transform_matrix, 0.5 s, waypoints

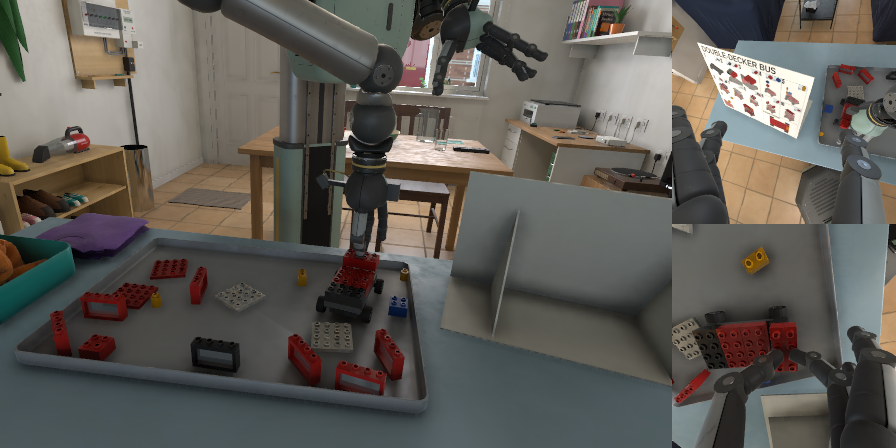R 457 -214 90, 1 1 -100, -63 78 0, 6, tips 0 -10 144, 23 78 145, 0 14 146, -23 77 145. L 496 -16 393, 62 -17 -77, -50 -84 -22, 126, tips 0 76 145, 23 -103 129, 0 -74 147, -23 -103 129. Base. Camera 984 -638 410, -76 52 -38, 54 84 6
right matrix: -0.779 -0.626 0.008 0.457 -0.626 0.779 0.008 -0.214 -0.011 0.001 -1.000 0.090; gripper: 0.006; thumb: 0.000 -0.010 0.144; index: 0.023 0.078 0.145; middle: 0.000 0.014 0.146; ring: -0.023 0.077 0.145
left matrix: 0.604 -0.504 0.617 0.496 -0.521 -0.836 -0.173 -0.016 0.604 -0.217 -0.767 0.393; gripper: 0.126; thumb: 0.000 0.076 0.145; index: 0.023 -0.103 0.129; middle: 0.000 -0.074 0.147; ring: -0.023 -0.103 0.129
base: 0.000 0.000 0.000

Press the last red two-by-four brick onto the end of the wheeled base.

right matrix: -0.774 -0.633 0.021 0.460 -0.634 0.773 -0.027 -0.217 0.001 -0.034 -0.999 0.082; gripper: 0.000; thumb: 0.000 0.001 0.139; middle: 0.000 -0.003 0.138
left matrix: 0.604 -0.504 0.617 0.496 -0.520 -0.836 -0.174 -0.016 0.604 -0.216 -0.767 0.393; index: 0.023 -0.102 0.129; ring: -0.023 -0.102 0.129
